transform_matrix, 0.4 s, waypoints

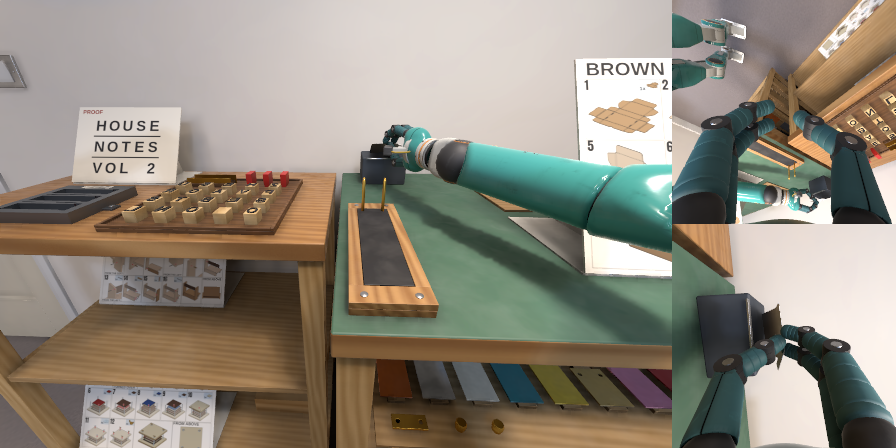R 779 -385 969, 100 -3 1, -1 0 100, 0, tips 0 -7 144, 12 5 146, -12 4 146. L 443 159 1065, 4 -17 -99, 97 26 -1, 20, tips 0 19 146, 12 -18 147, -12 -18 147. Base. Head -20 25. Camera 195 -31 1059, 85 -31 -42, -34 -94 0
right matrix: 0.031 -0.007 0.999 0.779 1.000 -0.002 -0.031 -0.385 0.002 1.000 0.007 0.969; gripper: 0.000; thumb: 0.000 -0.007 0.144; index: 0.012 0.005 0.146; middle: -0.012 0.004 0.146
left matrix: -0.257 0.966 0.037 0.443 0.951 0.259 -0.168 0.159 -0.172 -0.008 -0.985 1.065; gripper: 0.020; thumb: 0.000 0.019 0.146; index: 0.012 -0.018 0.147; middle: -0.012 -0.018 0.147
base: 0.000 0.000 0.000
head: -0.344 0.437

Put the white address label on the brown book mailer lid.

right matrix: -0.007 0.008 1.000 0.755 1.000 0.000 0.007 -0.355 0.000 1.000 -0.008 1.043; thumb: 0.000 0.018 0.128; index: 0.012 -0.016 0.135; middle: -0.012 -0.016 0.134
left matrix: -0.257 0.966 0.037 0.442 0.951 0.259 -0.168 0.159 -0.172 -0.008 -0.985 1.065
